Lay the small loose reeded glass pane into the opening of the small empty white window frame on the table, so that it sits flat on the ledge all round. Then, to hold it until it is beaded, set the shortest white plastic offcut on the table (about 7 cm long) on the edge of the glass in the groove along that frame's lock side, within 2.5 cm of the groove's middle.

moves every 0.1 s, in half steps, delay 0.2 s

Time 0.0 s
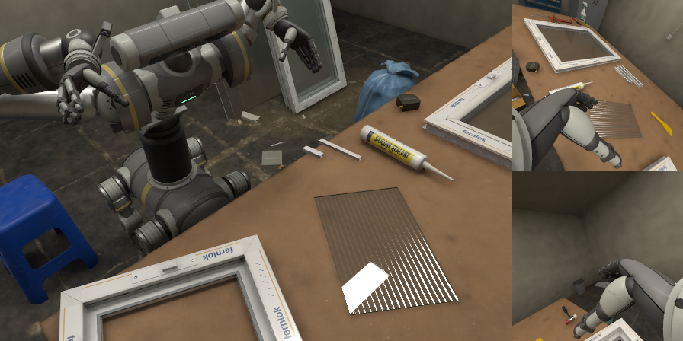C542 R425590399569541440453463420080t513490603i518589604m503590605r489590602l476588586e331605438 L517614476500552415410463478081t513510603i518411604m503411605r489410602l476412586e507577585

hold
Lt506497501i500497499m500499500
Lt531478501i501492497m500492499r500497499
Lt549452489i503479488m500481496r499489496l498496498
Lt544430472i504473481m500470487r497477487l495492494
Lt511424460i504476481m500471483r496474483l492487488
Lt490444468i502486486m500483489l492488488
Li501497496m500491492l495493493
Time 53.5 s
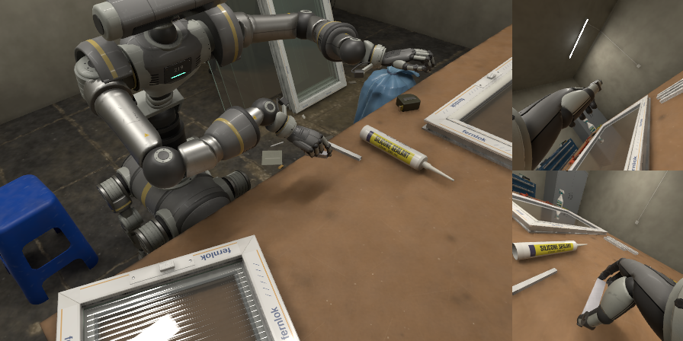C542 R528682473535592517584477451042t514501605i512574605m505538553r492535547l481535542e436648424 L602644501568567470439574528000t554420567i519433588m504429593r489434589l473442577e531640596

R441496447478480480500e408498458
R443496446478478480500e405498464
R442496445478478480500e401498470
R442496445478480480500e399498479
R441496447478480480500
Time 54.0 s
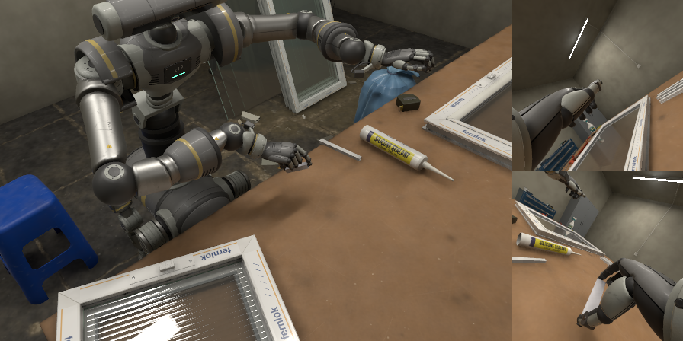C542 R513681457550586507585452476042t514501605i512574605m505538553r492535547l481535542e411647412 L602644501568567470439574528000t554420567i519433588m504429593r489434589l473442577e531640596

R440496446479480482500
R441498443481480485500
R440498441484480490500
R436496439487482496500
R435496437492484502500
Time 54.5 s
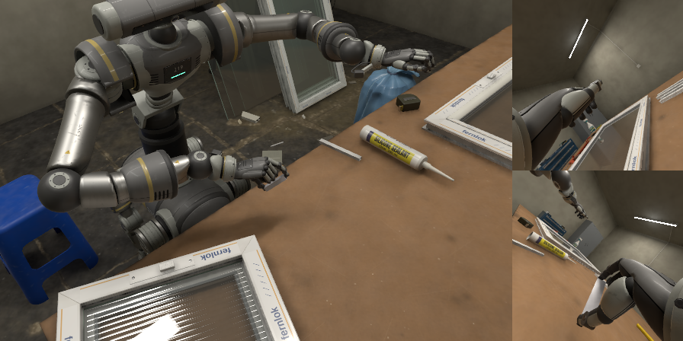C542 R497679442563577501577437502042t514501605i512574605m505538553r492535547l481535542e383647408 L602644501568567470439574528000t554420567i519433588m504429593r489434589l473442577e531640596

R434496435495484507500
R433496431498486513500
R432496430500488518500
R433498429504488525500e474406502
R433498429504490529500e485412506
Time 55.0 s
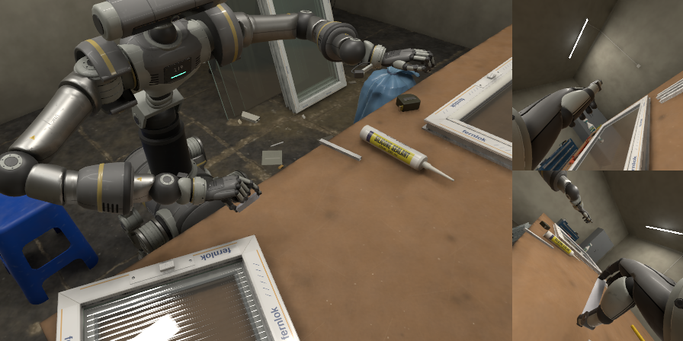C542 R479678424558581505579442517042t514501605i512574605m505538553r492535547l481535542e363635410 L602644501568567470439574528000t554420567i519433588m504429593r489434589l473442577e531640596

R430500426506490533500e489424508
R429496424506490533500e491446509
R429498424506490533500e490474507
R429498424506490533500e491496505
R430500426506492533500e496510500
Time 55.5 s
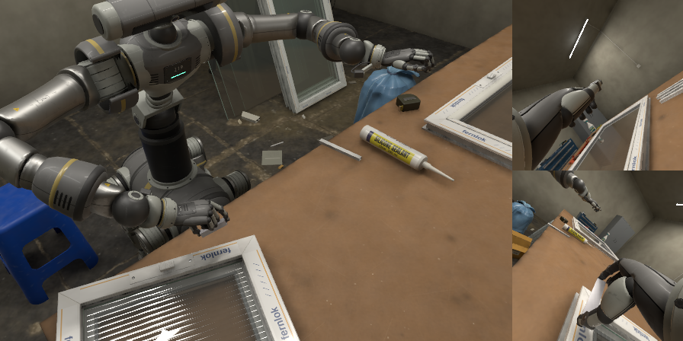C542 R459678404533593514590464524042t514501605i512574605m505538553r492535547l481535542e357615411 L602644501568567470439574528000t554420567i519433588m504429593r489434589l473442577e531640596

R431502428508492532500e506514495
R440512437511490530500e521518489
R451524445516492530500e539518484
R461538455519494528500
R471544466523496526500
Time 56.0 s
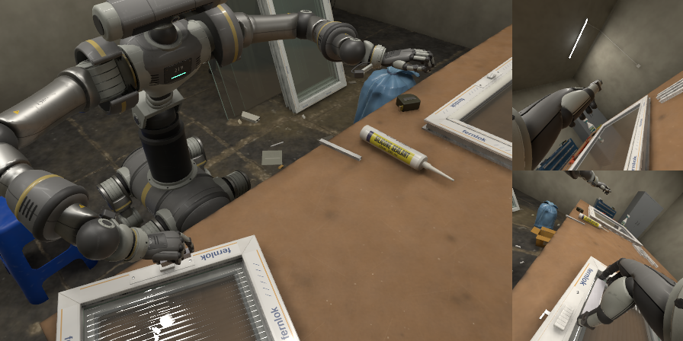C542 R440680386504597523595489529042t514501605i512574605m505538553r492535547l481535542e358617411 L602644501568567470439574528000t554420567i519433588m504429593r489434589l473442577e531640596

R483532480516498517500
R495512491505498506500
hold
R501498502
R501502502
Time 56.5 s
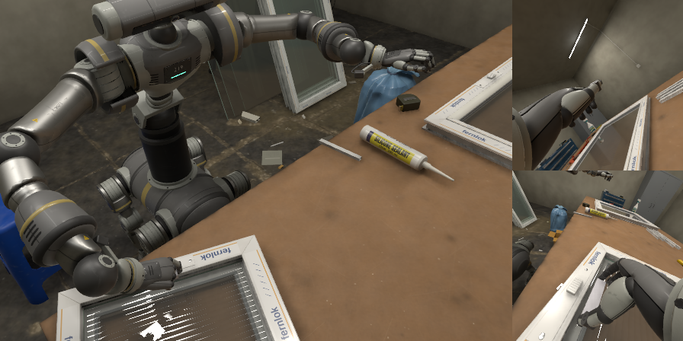C542 R434687379488593536595500531042t514501605i512574605m505538553r492535547l481535542e369621407 L602644501568567470439574528000t554420567i519433588m504429593r489434589l473442577e531640596

R500514500
R498526501
R499534503
R499534503t500521499r500501500
R498528501
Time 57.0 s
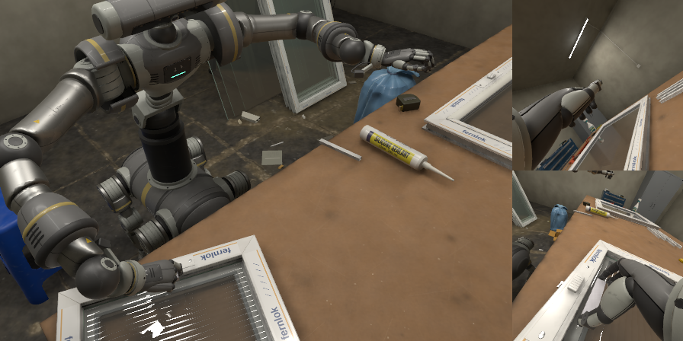C542 R434691380488593536595500531042t514501605i512574605m505538553r492535547l481535542e370622407 L602644501568567470439574528000t554420567i519433588m504429593r489434589l473442577e531640596

R498524501
R500518500 L500500500
R500514500
R500508500
hold
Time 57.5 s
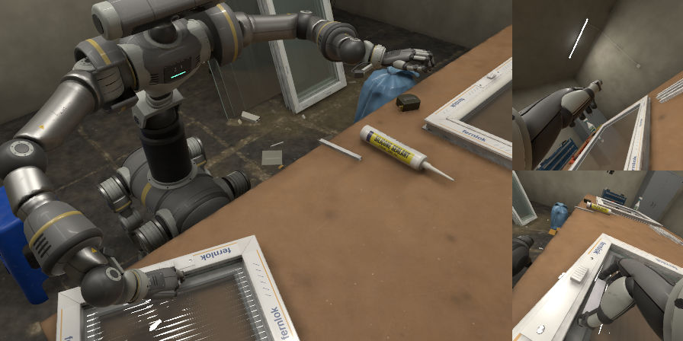C542 R434697380488593536595500531042t513501604i513574605m505538553r492536547l482535542e371625407 L602644501568567470439574528000t554420567i519433588m504429593r489434589l473442577e531640596

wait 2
Rt500517500i501485499
R500504500t500506500i500494500
Rt500499500i500501500
R498504501
Ri500501500
R500500500t500500501i500501500
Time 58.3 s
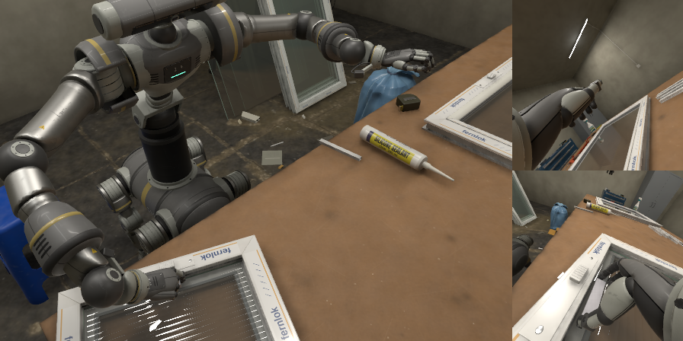C542 R434697380488593536595500531045t513498604i513574605m505538553r492536547l482535542e371626407 L602644501568567470439574528000t554420567i519433588m504429593r489434589l473442577e531640596

R500484500t500498500i500503500
R498464501500500500500t500495500i500509500m500499502r500500501l500500501
R496452505495500496500t500492499i500510500m500499506r500499504l501498504
R490452507490502489500i500511499m500498506r500499503l500499503
R484454508484502483500m500499506r500498505l500499504
